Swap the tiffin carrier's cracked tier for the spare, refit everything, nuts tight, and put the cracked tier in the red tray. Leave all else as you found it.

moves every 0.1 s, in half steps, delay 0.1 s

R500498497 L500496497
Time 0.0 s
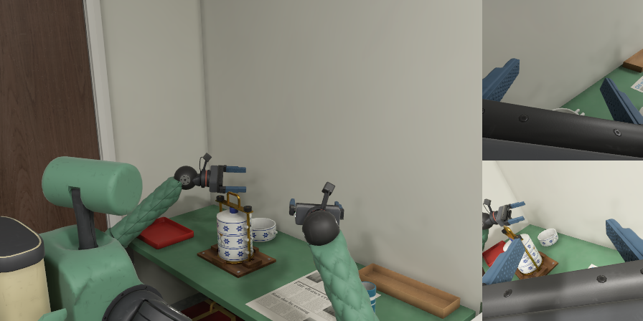C516 R549625592505507600600508494110e574718463 L501643707600507502500532405110e348714684

hold
L497496498501500498500
L494494498
L491492498504500498500e492494501
L488492499505498496500e484490501
L486490499505498494500e480492500
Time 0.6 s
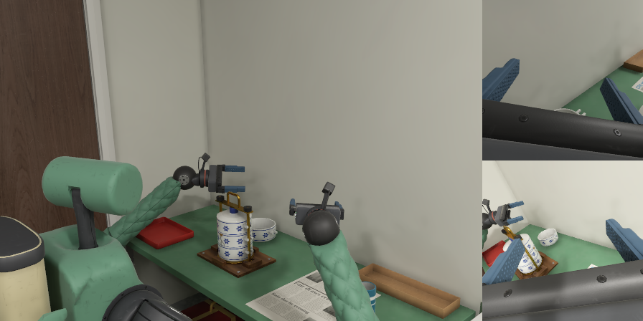C516 R549625592505507600600508494110e574717463 L499642707600506503501534406110e346714684

L484488498506500492500e477490500
L481486498509500492500e474486501
L477484497510498490500e468484498
L474482498511498489500e461480498
L471480498511498489500e461476498
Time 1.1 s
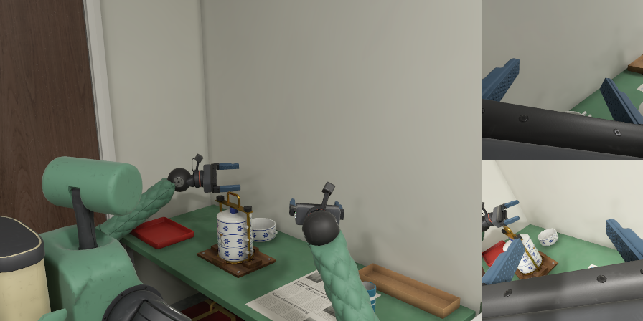C516 R549625592505507600600508494110e574718463 L494639707600497504505540409110e337709684

L500494497500500500500
hold
hold
hold
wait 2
Le522522497
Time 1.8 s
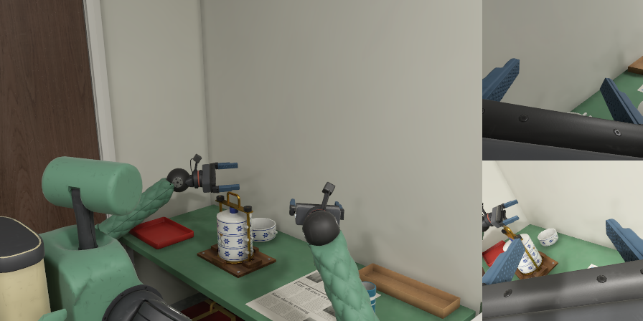C516 R549625592505507600600508494110e574718463 L494639707600497504505541409110e335708684

Le539544489
Le548554487
Le549554485
Le553554483
Le543538487
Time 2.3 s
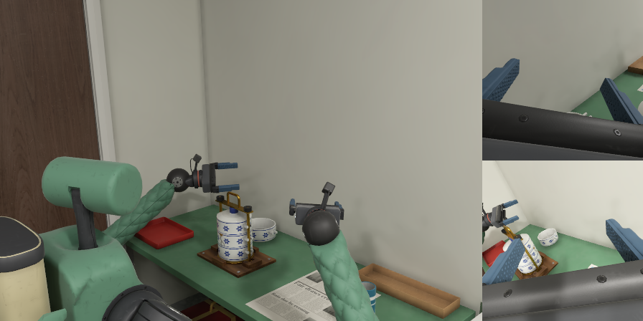C516 R549625593505507600600508494110e574718463 L494639707600497504505541409110e343718681

hold
L500496497
hold
hold
L486484489502498491500
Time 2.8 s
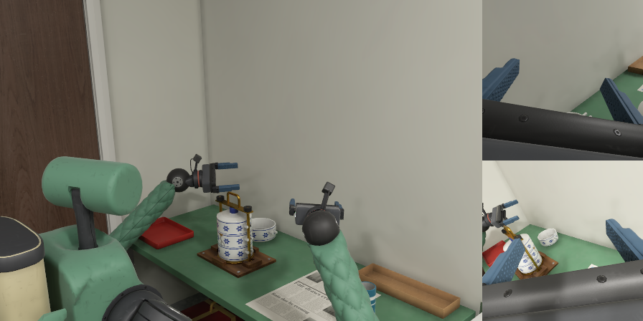C516 R549625592505507600600508494110e574718463 L494639707600497504505541409110e347722679

L469470481503494482500
L454456475504490475500
L445448470505490471500
L443446466506490469500
L443444466504488468500
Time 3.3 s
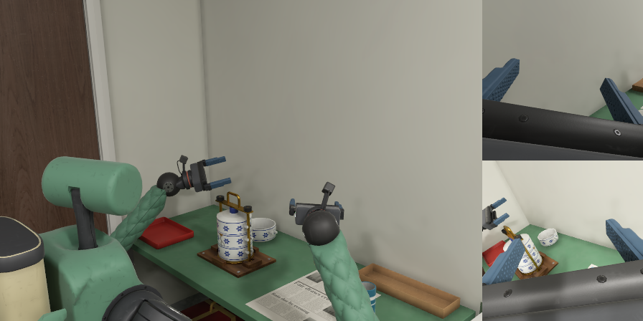C516 R549625592505507600600508494110e574718463 L483629702597477511519541411110e345730674

L440444467504488468500
L440444467506488466500
L440444467506488466500
L442448468504490468500
L452458473504492475500e574552459
